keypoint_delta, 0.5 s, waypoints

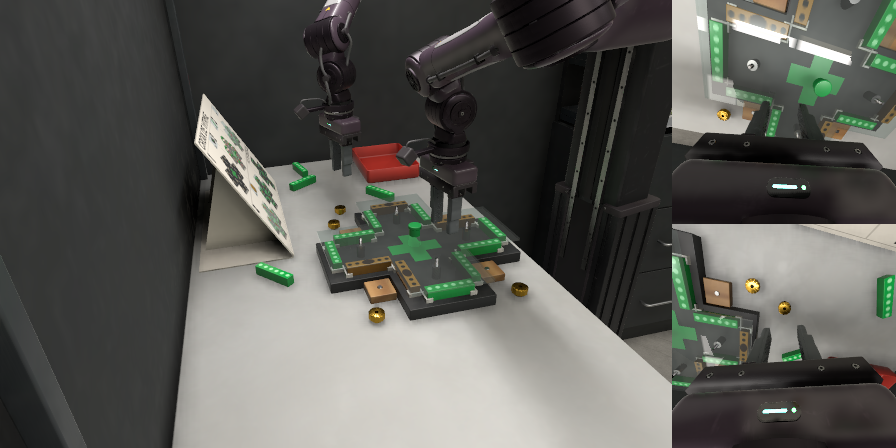R -9 395 1032, 0 100 0, -48 0 88, 37. L 177 412 776, 0 100 -1, -37 1 93, 40. Base. Camera 511, -3 46 89, 100 6 0

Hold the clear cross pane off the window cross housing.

R499500499501499500501499500 L453524539508499505488501499 B500500500
